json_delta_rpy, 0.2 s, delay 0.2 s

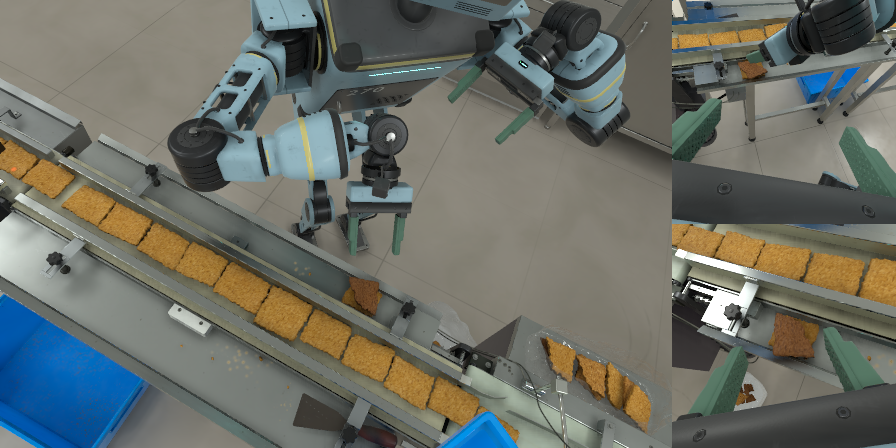R 532 -186 125, 65 -16 -74, -23 -97 1, 71. L 394 32 287, 28 -74 -61, -94 -33 -3, 110. Camera 844 -452 829, -46 26 -85, 30 95 12

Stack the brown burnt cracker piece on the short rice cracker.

{"done": true}
